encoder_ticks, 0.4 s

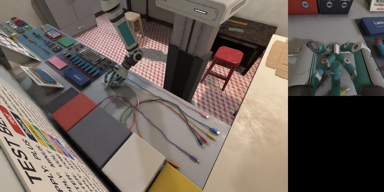R joints 31 86 113 -13 -70 126, 480 -190 24, 76 -21 -61, -59 -61 -52, 23, tips 0 -29 146, 28 -9 147, 5 6 146, 12 -17 93, -8 -3 146. Torso joints 940. Base. Camera 717 393 669, -40 -44 -80, -72 70 -3
2401,3024,3328,1901,1249,3486,23,0,-29,146,28,-9,147,5,6,146,12,-17,93,-8,-3,146,940,0,0,2048

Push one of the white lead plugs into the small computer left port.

2399,3029,3325,1905,1243,3488,21,0,-29,146,28,-9,147,3,5,145,12,-17,93,-6,-2,145,940,0,0,2048
